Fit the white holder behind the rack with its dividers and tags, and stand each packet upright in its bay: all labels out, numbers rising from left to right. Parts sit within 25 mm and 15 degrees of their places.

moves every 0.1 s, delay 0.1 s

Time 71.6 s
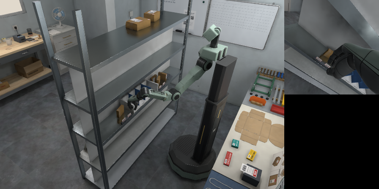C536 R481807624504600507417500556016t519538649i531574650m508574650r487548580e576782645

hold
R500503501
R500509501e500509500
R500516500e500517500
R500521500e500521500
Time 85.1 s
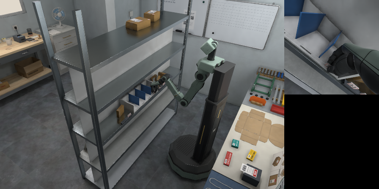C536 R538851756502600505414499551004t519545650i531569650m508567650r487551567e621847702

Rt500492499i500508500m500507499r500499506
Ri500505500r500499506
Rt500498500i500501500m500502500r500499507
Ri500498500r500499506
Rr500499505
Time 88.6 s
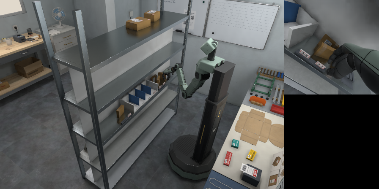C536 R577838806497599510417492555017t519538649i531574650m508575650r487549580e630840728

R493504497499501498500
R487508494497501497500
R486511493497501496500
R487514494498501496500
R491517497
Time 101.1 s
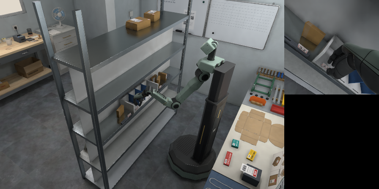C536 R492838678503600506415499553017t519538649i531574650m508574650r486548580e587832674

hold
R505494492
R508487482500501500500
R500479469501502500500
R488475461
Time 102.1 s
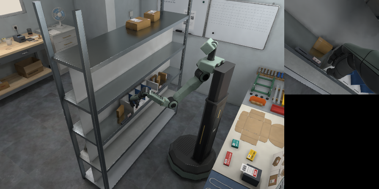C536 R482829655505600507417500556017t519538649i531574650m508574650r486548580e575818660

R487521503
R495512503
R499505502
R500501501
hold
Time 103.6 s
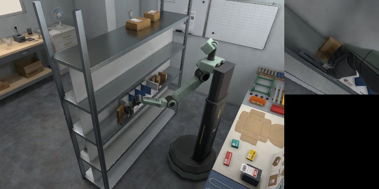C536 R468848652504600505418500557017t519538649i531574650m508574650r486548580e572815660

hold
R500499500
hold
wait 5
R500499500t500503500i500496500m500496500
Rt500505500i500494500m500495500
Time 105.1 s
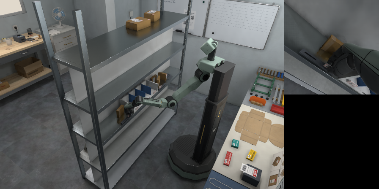C536 R468850652503600505418500557002t520545649i531565651m508566650r486548580e573816661

Rt500506498i499497498m500499498r500500499
Rt501510497i499496498m500497498r500500496
Rt501511497i498495498m500496498
Ri498494498r500500496
Ri498493498m500495498r500500497
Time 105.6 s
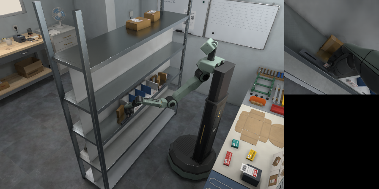C536 R468850652503600505418500557000t520546649i531565650m508566650r486548576e573816661

R502494499r500500497
R504483497r500501497
R509475494
R516472491m499496498r500501497
R527476493502499499500
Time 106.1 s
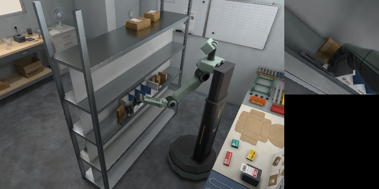C536 R471843650503600505418500557000t519546649i530564651m509565650r486549572e573816660

R539482500504499498500r500501497
R547490512504500497500
R550496524505499495500
R546499536505497494500r500501499
R538500548504496495500
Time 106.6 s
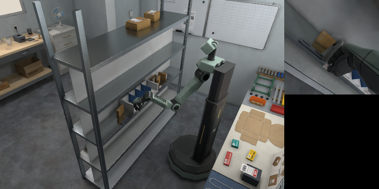C536 R494835656506599512416499554000t519546649i530564651m508565650r486551568e583826660

R530500556504496497500
R525499559503497499500
R518499561503499498500
R509499562503502496500
R499505556502504495500
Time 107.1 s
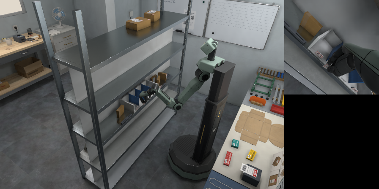C536 R508835687509598518413499550000t519546649i530564651m508565650r486551567e593836674

R491516544502505495500
R489524530502505496500
R492524516502504497500
R495518507
R498508502
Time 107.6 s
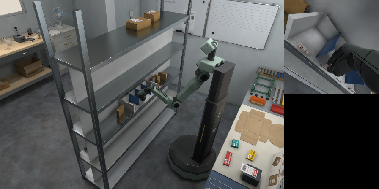C536 R504844705518597519418505557000t519546649i530564651m508565650r486551567e591836683

hold
R500500500
hold
R500501500501501500500
R500501500501503500500
R500502500501505500500
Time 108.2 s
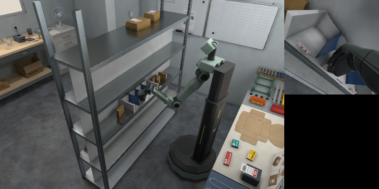C536 R504845706518596520418504557000t519546649i530564651m508565650r486551567e592836683

R499502500501505500500
R499502500501504500500
R500504500
R500505500
R500504500
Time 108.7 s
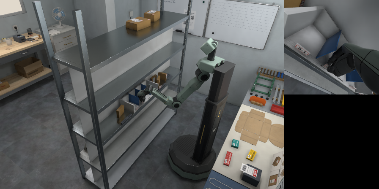C536 R504847706519596520423503563000t519546649i530564651m508565650r486551567e591836682

R499502501
R498501501
R498500502
R498500502
R497500502
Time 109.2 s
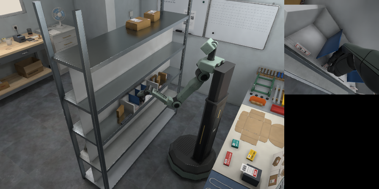C536 R503848706520596520423503563000t519546649i530564650m508566650r486551567e592836682

R497501502
R499501501501500501500
R501501498502500502500t503511496i500496498
R503501496502500503500
R503501496501500505500
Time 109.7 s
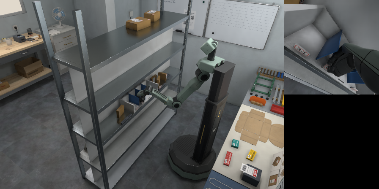C536 R502849706518596521422501563000t519546649i531563650m508567650r486551567e592836682

R503501496500500505500
R502501497498500504500
R501501499495500504500
R501502502492501505500
R502502503491501506500
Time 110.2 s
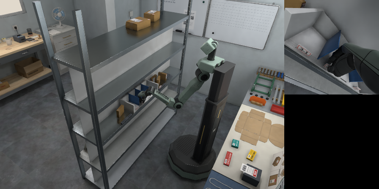C536 R503849705510598518423496563000t519547648i531564650m508566650r486551567e597839682

R502502503492500505500
R502503503495500504500
R502504503498500502500
R501503502
R501502501
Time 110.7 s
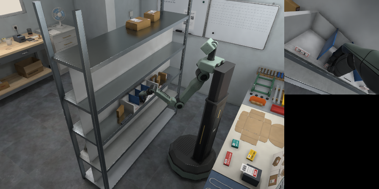C536 R504851706502600507423497564000t520547648i531564650m508566650r486551567e601841685

hold
hold
Rt502509497
Rt501504499i499498499m500498499
Rt500499500i500501500m500501500
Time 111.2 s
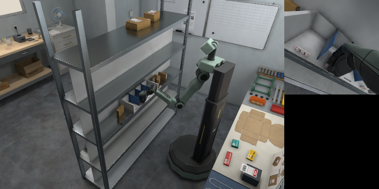C536 R504851706502600507423497564000t520547648i531564650m508566650r486551567e601841685

hold
Ri500501500m500501500
R500501501t500499500i500501500m500501500
Rt500498500i500502500m500502500
Rt500494500i500506500m500505500r500499502
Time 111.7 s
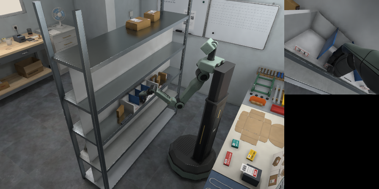C536 R504851706502600507423497564003t519545648i531566650m508568650r486551567e601841685

Rt500494500i500508500m500506500r500498506
Rm500504500r500499506
Rr500499507
Ri499501500r500499506
Rr500499505
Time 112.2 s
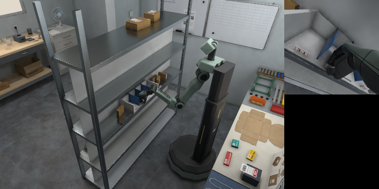C536 R504851706502600507423497564017t519538648i531574650m508574650r486550574e601841685

hold
hold
R500494500
R500487500
R503481498
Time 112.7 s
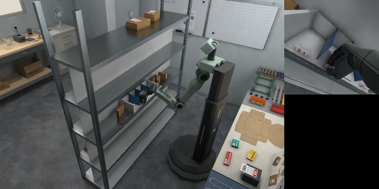C536 R504850706502600507423497564017t519538648i530574650m508574650r486549579e601841685

R508477495
R511476492
R512479491
R509487494
hold
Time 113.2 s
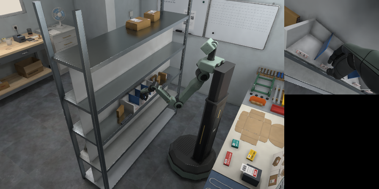C536 R508839703502600507423497564017t519538648i530574650m508574650r486549579e598839684

R500500500499500499500
hold
hold
R508498498
R518495497501500501500
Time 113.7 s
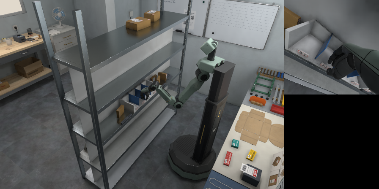C536 R509838703503600506423498564017t519538648i530574650m508574650r486549579e597839684

R529495506501499501500
R538497519501499501500
R541499532501499501500
R541499541501499500500
R539498545501499500500
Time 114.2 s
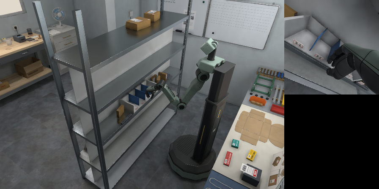C536 R526836710500600508422495563017t519538648i530574650m508574650r486549579e609845686

R536497546501499500500
R535495546
R535494547501500500500
R534495547
R532496546
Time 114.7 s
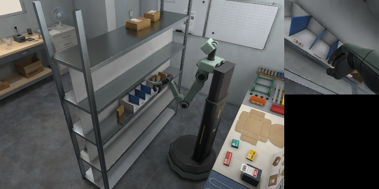C536 R546833735498600509421493561017t519538648i530574650m508574650r486549579e620848695

R530497546501500499500
R528497548501499500500
R524498551501499500500
R519499554501499500500
R513502554501498500500
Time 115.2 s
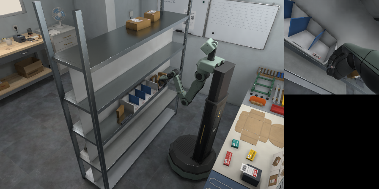C536 R562832762498600510420493560017t519538648i530574650m508574650r486549579e625847707

R507506553501497500500
R501511543501497500500
R496514526501498501500
R495512512
hold
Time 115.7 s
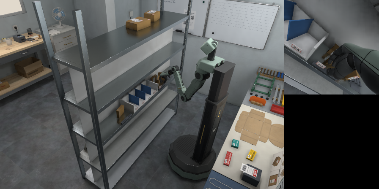C536 R565836787497599510417492556017t519538648i530574650m508574650r486549579e626844718

R499501499501500500500
hold
hold
R494504496
R489509493
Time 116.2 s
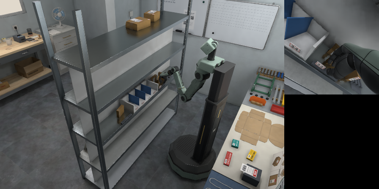C536 R565837787497599510417491556017t519538648i530574650m508574650r486549579e626844718

R487512493500499500500
R488514494
R492517496
R496519499
R497517500
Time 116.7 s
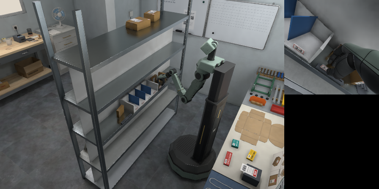C536 R559845784497599510417492555017t519538648i530574650m508574650r486549579e626846713

R499515500
R500509500
R500503500
hold
hold
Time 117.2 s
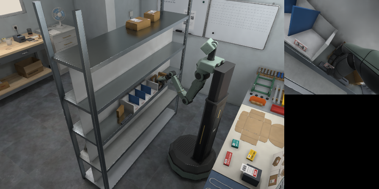C536 R558851784497599510417492555017t519538648i530574650m508574650r486549579e628847710

Rt500503500i500496500m500496500
Rt500504500i500495500m500495500
Rt500504500i500494500m500495500
Rt500504501i500494500m500494500
Ri500494500m500494500
Rt500505500i500494500m500494500
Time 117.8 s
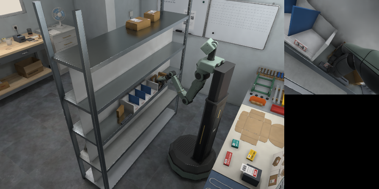C536 R558851784497599510417491555004t520543649i531567650m508567650r486549579e628847710

Rt500507499
Rt500505498i500498499m500498499
Rt501509497i499496498m499497497r500500498
Rt501512496i498495497m499495497r500500496
hold
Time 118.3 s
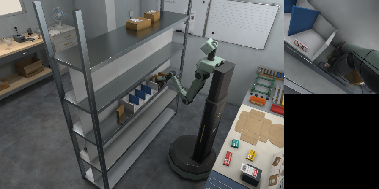C536 R558851784497599510417491555000t520545649i531564650m508564650r486549578e628847710

Rr500500497
Rr500500497
Rr500500497
Rt501510497m500495497r500501497
Rr500501497
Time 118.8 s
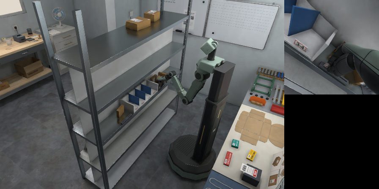C536 R558851784497599510417491555000t519546649i530564650m508564650r487549573e628847710

R501494499
R503484498r500501497
R507477495501500500500
R513474491
R515476481501501499500r500501499
